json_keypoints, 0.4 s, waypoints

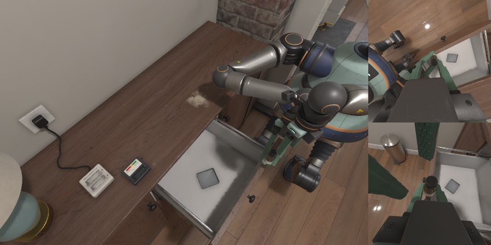R 448 -78 257, 68 4 -73, 6 -100 0, 31. L 440 -57 359, 0 1 -100, 92 -38 -1, 41. Camera 842 -100 932, -41 -38 -83, -63 78 -4
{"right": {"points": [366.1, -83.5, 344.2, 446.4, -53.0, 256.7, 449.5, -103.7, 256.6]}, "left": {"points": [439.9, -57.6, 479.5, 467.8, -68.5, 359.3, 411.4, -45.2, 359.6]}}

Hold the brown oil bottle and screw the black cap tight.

{"right": {"points": [362.7, -68.0, 343.2, 443.7, -51.1, 255.8, 445.3, -71.0, 255.7]}, "left": {"points": [441.9, -58.8, 465.1, 470.2, -68.3, 344.9, 412.6, -48.2, 345.2]}}
